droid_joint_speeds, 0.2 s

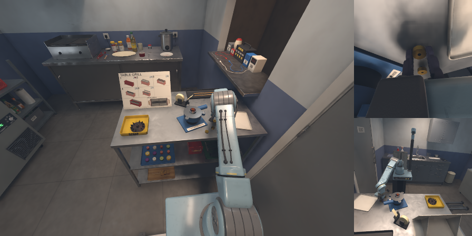R joints 8 64 -15 68 2 59 -17, 686 -173 879, 0 0 -100, -42 -91 0, 24. Torso joints 591. Base. Head -6 44. Camera 22 176 1582, 71 -7 -70, -10 -100 0

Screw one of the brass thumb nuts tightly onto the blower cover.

[0.00, -0.23, 0.10, -0.05, -0.29, 0.29, -0.46, 0.75, -0.001, 0.000, 0.000, 0.00, 0.00, 0.00]
